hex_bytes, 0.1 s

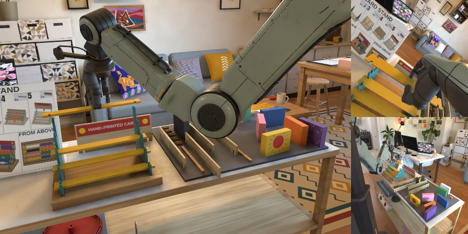R -248 252 777, -1 100 -3, -38 2 93, 13, tips 23 33 129, 23 77 131, 8 54 76, -13 51 67. Base. Camera 469, -1 35 94, 100 4 0

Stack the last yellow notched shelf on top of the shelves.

7FC807849800800800FFF800800800800800800800800800800800800800800800
